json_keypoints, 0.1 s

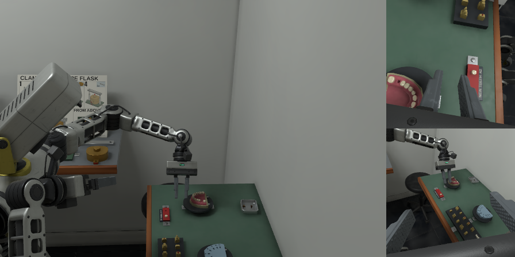R 296 -68 366, 35 85 -39, 90 -20 38, 110. L 463 330 77, 9 -62 -78, -99 -14 -1, 24. Camera 647 -926 975, -11 89 -44, 99 14 4
{"right": {"points": [253.8, -170.4, 412.2, 237.8, -55.1, 340.9, 355.0, -81.3, 390.8]}, "left": {"points": [451.2, 403.7, 171.1, 440.9, 326.7, 77.1, 484.3, 333.1, 77.3]}}

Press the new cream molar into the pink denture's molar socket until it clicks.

{"left": {"points": [418.1, 372.0, 156.8, 411.5, 294.7, 62.7, 454.5, 303.1, 62.9]}}
